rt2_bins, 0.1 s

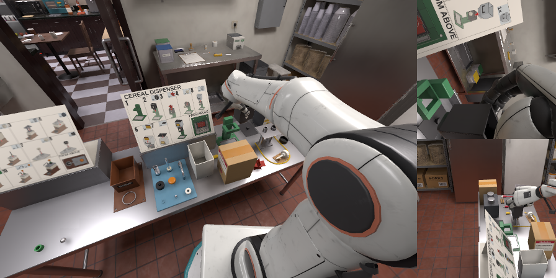R 666 14 327, 30 -55 -78, 90 44 4, 52, tips 22 30 177, 34 102 178, 9 103 178, -15 61 79, -31 60 73. Base. Camera 20 160 778, 68 2 -73, 3 -100 0

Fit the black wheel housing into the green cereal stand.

0 128 128 128 128 128 128 186 128 128 128 128 128 128 128 128 128 128 128 128 128 128 128 122 142 126
